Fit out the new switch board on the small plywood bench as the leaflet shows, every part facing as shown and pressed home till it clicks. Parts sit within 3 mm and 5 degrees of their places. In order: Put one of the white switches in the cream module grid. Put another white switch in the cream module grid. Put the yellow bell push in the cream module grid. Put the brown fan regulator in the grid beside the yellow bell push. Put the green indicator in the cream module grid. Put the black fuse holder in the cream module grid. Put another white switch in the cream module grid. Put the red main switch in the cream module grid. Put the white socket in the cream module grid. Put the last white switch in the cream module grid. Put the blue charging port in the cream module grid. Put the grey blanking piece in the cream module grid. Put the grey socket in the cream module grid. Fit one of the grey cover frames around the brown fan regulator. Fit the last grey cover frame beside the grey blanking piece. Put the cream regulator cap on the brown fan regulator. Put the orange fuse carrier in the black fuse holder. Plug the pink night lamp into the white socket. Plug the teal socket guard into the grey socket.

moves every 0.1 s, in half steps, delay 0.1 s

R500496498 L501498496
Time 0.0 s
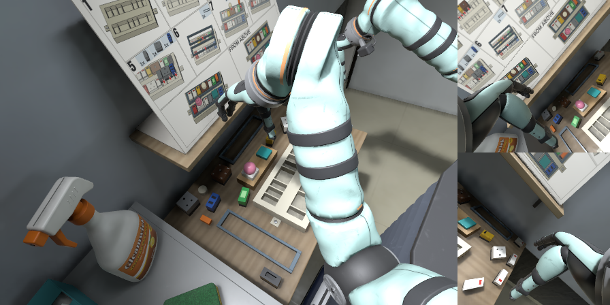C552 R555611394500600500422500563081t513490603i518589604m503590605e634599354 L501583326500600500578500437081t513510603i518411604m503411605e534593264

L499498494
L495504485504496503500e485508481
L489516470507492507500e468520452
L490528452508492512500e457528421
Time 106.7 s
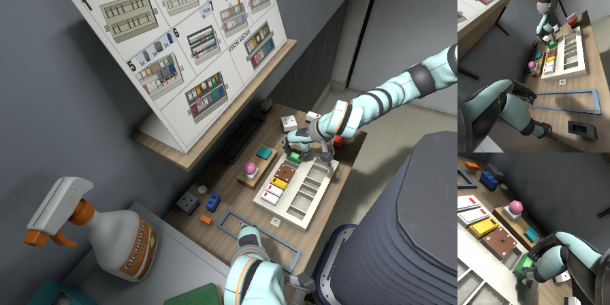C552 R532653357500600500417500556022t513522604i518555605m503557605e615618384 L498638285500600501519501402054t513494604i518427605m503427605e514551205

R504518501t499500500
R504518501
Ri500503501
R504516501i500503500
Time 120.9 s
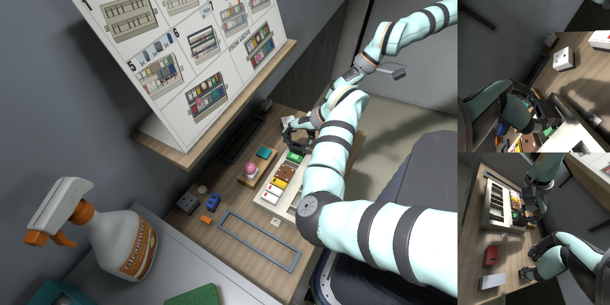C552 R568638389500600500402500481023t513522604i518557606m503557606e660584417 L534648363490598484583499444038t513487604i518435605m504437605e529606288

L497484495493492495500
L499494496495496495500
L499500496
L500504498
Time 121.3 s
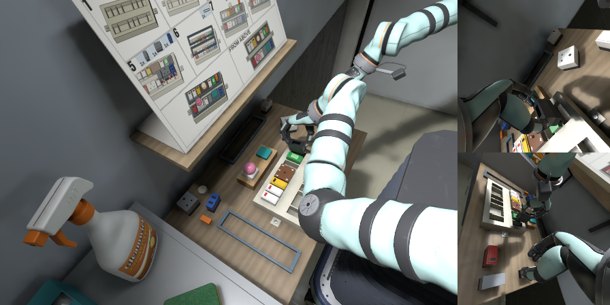C552 R568638389500600500402500481023t513522604i518557606m503557606e660584417 L533645363495597478585493448038t513487604i518435605m504437605e531606289

L500504498
hold
hold
hold
hold
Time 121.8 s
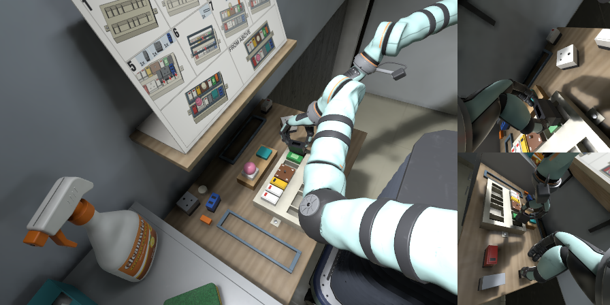C552 R568638389500600500402500481023t513522604i518557606m503557606e660584417 L533646363495597478585493448038t513487604i518435605m504437605e531606289

L501500496500500502500
L501506496497500504500
L502510498495502503500
L502508498495502503500
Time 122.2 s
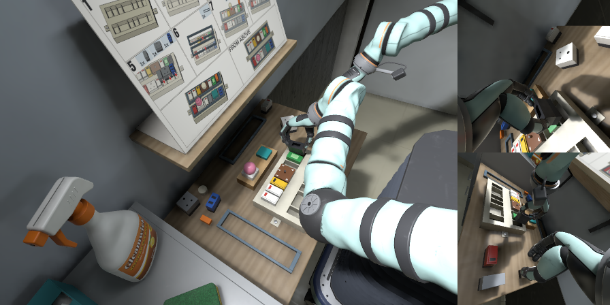C552 R568638389500600500402500481023t513522604i518557606m503557606e660584417 L533647363493597477585494448038t513487604i518435605m504437605e531606289

L503506496497502504500
L503508496497502506500
L501510496
L501510496
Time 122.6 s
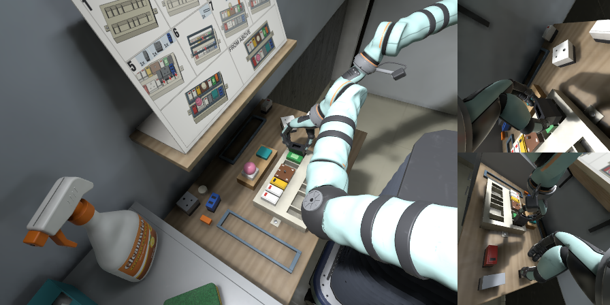C552 R568638389500600500402500481023t513522604i518557606m503557606e660584417 L534649363489596474584495446038t513487604i518435605m504437605e532606290

L499510496
L499510496
L495508495e495494503
L491506494498500500500
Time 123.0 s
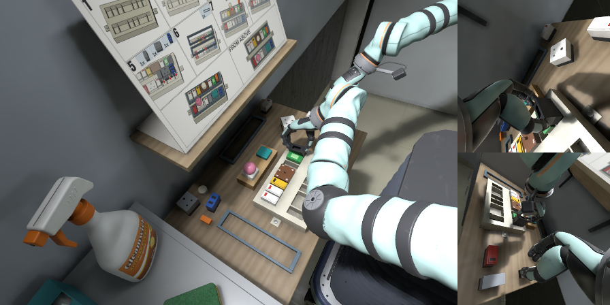C552 R569638389500600500402500481023t513522604i518557606m503557606e660584417 L534651363489596475584495446038t512487604i518435605m504437605e533606291

L489506494495498505500t503478495
L498498498500500500500
hold
hold
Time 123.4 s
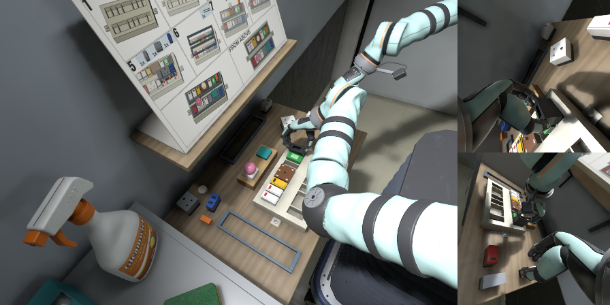C552 R569638390500600500402500481023t513522604i518557606m503557606e660584417 L534651363489596474584495446038t513487604i518436605m504437605e532605291

hold
hold
hold
L498494498
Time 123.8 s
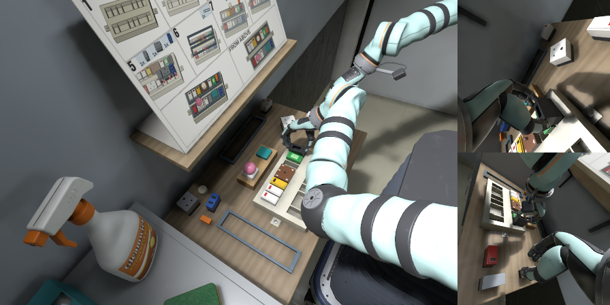C552 R568638389500600500402500481023t513522604i518557606m503557606e660584417 L534651363489596474584495446038t513487604i518436605m504437605e532605291

L498490498
hold
hold
hold
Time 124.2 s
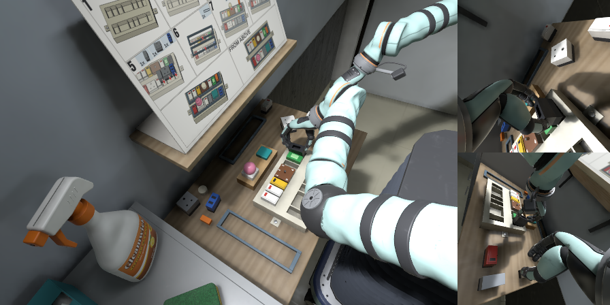C552 R568638389500600500402500481023t513522604i518557606m503557606e660584417 L534650363489596474584495446038t513487604i518435605m504437605e532605291

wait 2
L501482496503500505500
L501468496503502507500
L502470498500504512500
L502478498497508516500
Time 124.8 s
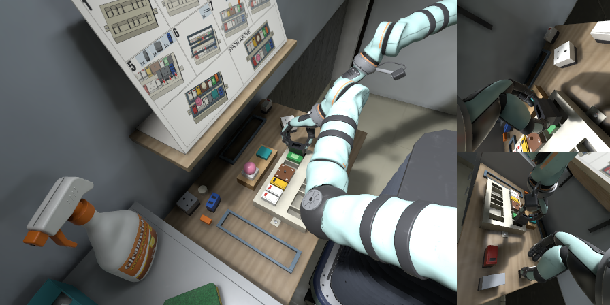C552 R568638389500600500402500481023t513522604i518557606m503557606e660584417 L534647363487596475584498445038t513487604i518435605m504437605e532606290

L502486498496508513500
L501496496497504508500
L501502496
L500506498
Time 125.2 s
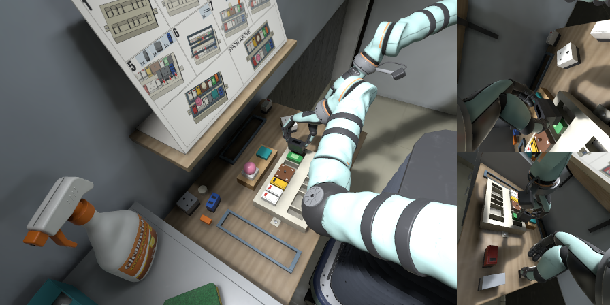C552 R568638389500600500402500481023t513522604i518557606m503557606e660584417 L533644363477594474581504442038t513487604i518435605m504437605e533605291

L500504498
hold
hold
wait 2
L500500498500502500500
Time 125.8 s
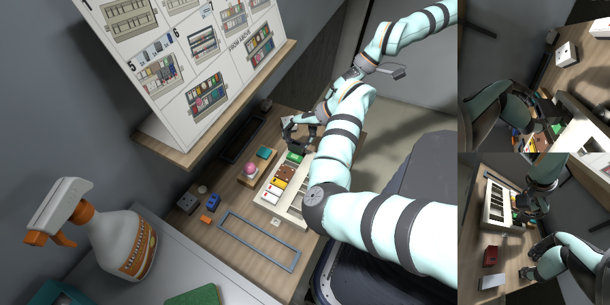C552 R568638389500600500402500481023t513522604i518557606m503557606e660584417 L533645363477594474581504442038t513487604i518435605m504437605e533605292

L500504498502502500500
L501506496502502498500
L501506496503502496500
L501510496
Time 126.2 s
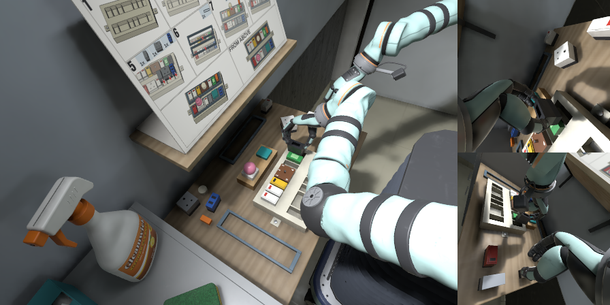C552 R568638389500600500402500481023t513522604i518557606m503557606e660584417 L533646363477594475580504440038t513487604i518435605m504437605e532605291

L501514496e494494501
L501496496e500500500
hold
hold
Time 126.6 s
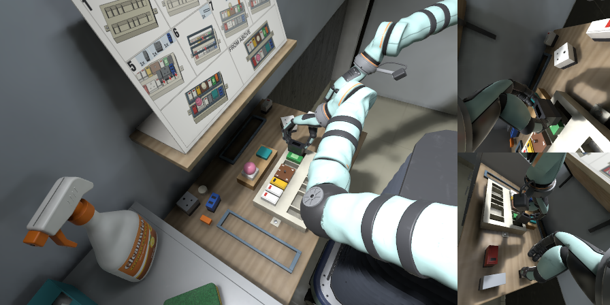C552 R568638389500600500402500481023t513522604i518557606m503557606e660584417 L534646363477594476580504440038t513487604i518435605m503437605e532605291

hold
hold
hold
L500496498
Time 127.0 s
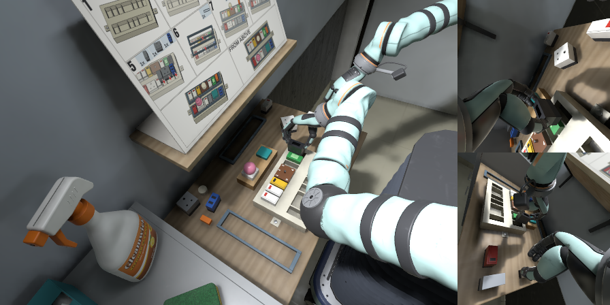C552 R568638389500600500402500481023t513522604i518557606m503557606e660584417 L534646363477594476580504440038t513487604i518435605m503437605e532605291

L500494498
hold
L501496496
hold
hold
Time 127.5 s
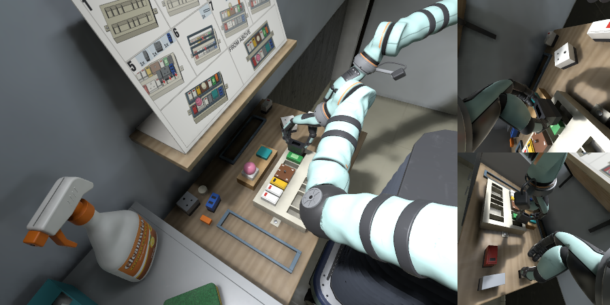C552 R568638389500600500402500481023t513522604i518557606m503557606e660584417 L534646363478594476580503440038t513487604i518435605m504437605e532605291

hold
L500500498502502500500
L501504496504502499500
L501506496504500499500
L501508496504500499500
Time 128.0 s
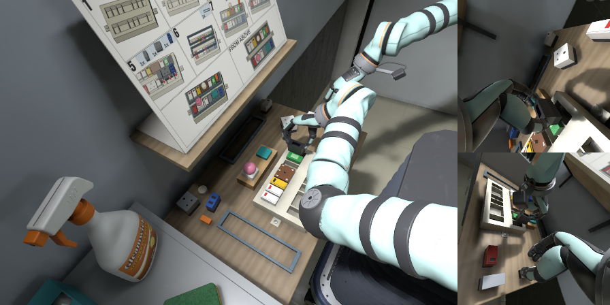C552 R568638389500600500402500481023t513522604i518557606m503557606e660584417 L534646363478595477580504440038t513486604i518435605m504437605e531605290

L501512496
L500496498500500500500
L499496496
hold
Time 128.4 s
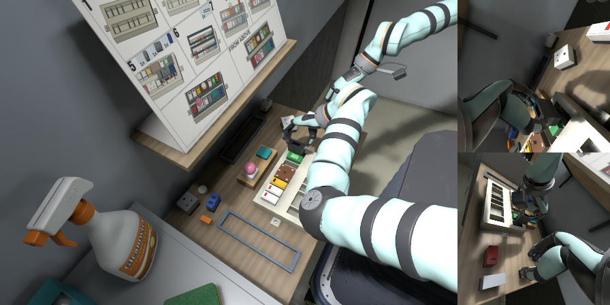C552 R569638389500600500402500481023t513522604i518557606m503557606e660584417 L534646363478595479579505440038t513486604i518434605m504436605e531605290

hold
hold
hold
L501496496502500498500
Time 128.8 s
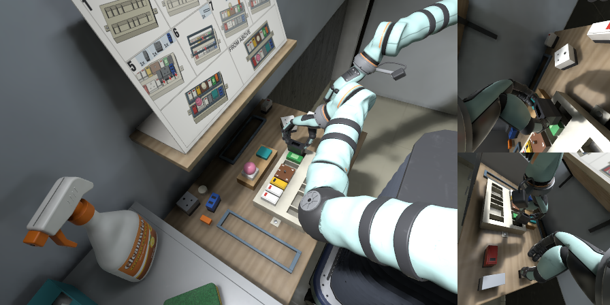C552 R568638389500600500402500481023t513522604i518557606m503557606e660584417 L534646363478595479580505440038t513486604i518434605m504436605e531605289

L501492496
hold
hold
hold
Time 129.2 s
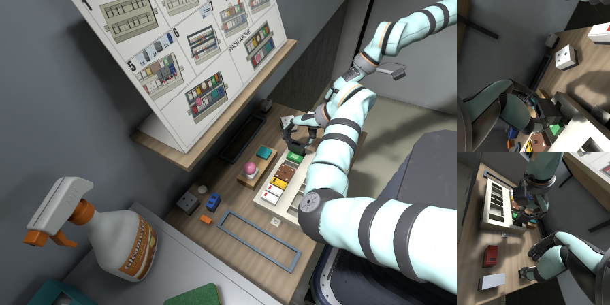C552 R568638389500600500402500481023t513522604i518557606m503557606e660584417 L534646363478595479580505440038t513486604i518434605m504436605e531605289

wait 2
L501500496
L501504496
L500506498
L502508498
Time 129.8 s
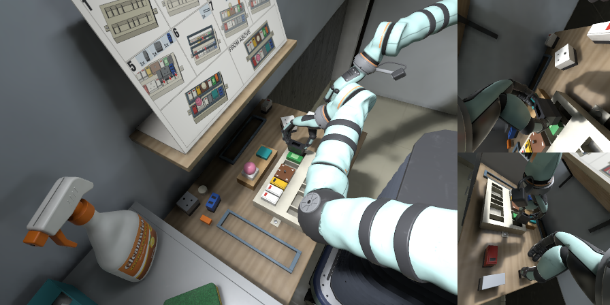C552 R568638389500600500402500481023t513522604i518557606m503557606e660584417 L534647363478595479580505440038t513486604i518434605m504436605e531606289

L503510496
L500496498
L498488498
hold
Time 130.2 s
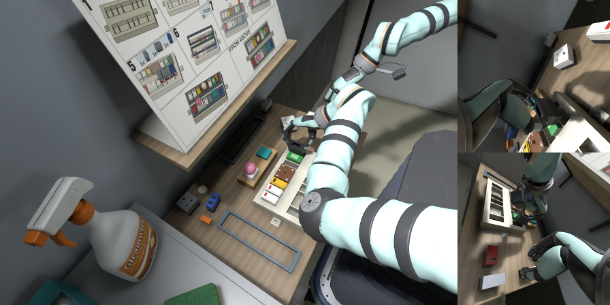C552 R568638389500600500402500481023t513522604i518557606m503557606e660584417 L534647363478595479580505440036t514484604i518435605m504437605e531606289

hold
hold
hold
L500494498
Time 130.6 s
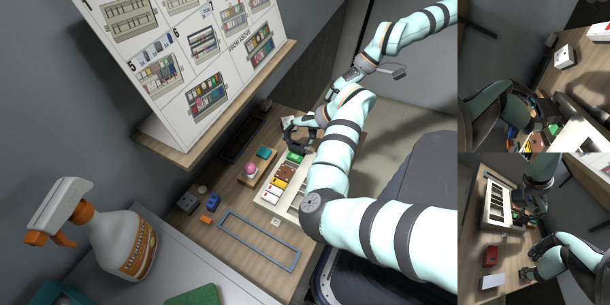C552 R568638389500600500402500481023t513522604i518557606m503557606e660584417 L534647363478595479580505440037t514485604i518434605m504436605e531606289

L501492496
hold
hold
L500496498
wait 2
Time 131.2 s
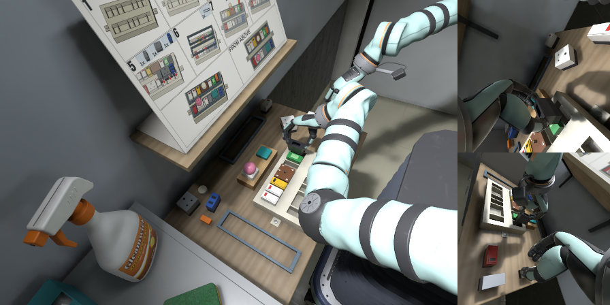C552 R568638389500600500402500481023t513522604i518557606m503557606e660584417 L534646363478595479580505440038t514485604i518434605m504436605e531606289

hold
L500500498498500502500
L502504498495500503500t501480496i499516497m500506499
L502506498495502503500
L502506498497502504500
L500506498498502502500
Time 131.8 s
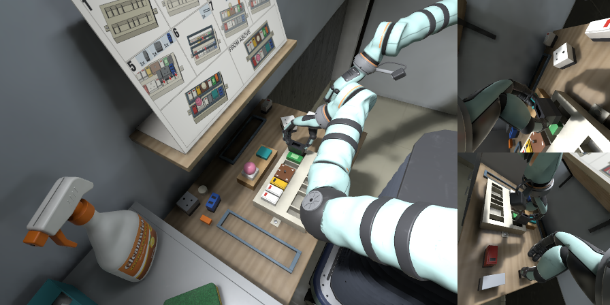C552 R568638389500600500402500481023t513522604i518557606m503557606e660584417 L534647363477594477579505439038t514486604i518434605m504436606e532606290

L500508498
hold
L499500496
hold
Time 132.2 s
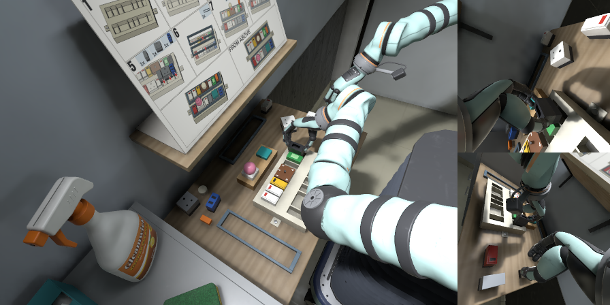C552 R568638389500600500402500481023t513522604i518557606m503557606e660584417 L534649363476594476579504438038t514486604i518434605m504436606e532606290

hold
L500498498
L500500498498500502500
L501500496495500503500
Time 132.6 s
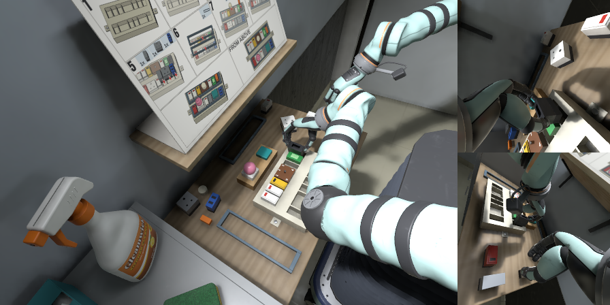C552 R568638389500600500402500481023t513522604i518557606m503557606e660584417 L534649363476594476579504438038t514486604i518434605m504436606e532606290

L501500496495502503500
L501502496495502503500
L501506496
L501510496t499480495
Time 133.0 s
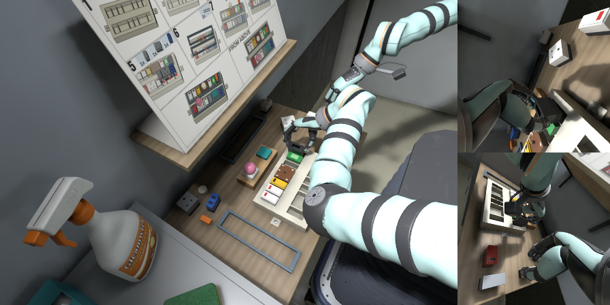C552 R568638389500600500402500481023t513522604i518557606m503557606e660584417 L534649363474593473578504438038t514486604i518434605m504436606e533606291

L497512495
L491512494498500500500
L489512494495500503500
L500498500500500498500t501479496m500506499
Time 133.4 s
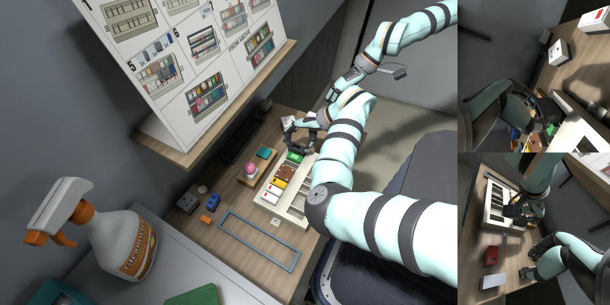C552 R569638389500600500402500481023t513522604i518557606m503557606e660584417 L534650363472592473578505438038t514487604i517435605m503437605e533605292

L502498500503500496500
hold
hold
hold
